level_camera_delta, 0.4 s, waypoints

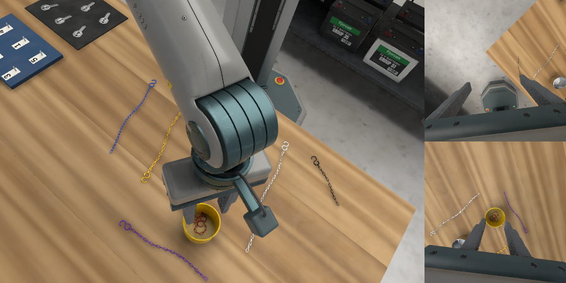R 49 519 170, 0 100 0, -94 0 -34, 49. L 455 387 298, 0 100 0, -96 0 -27, 128. Camera 638, 10 86 50, 99 -11 0

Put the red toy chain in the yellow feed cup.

R503449494500500500579 L500500499500500500500
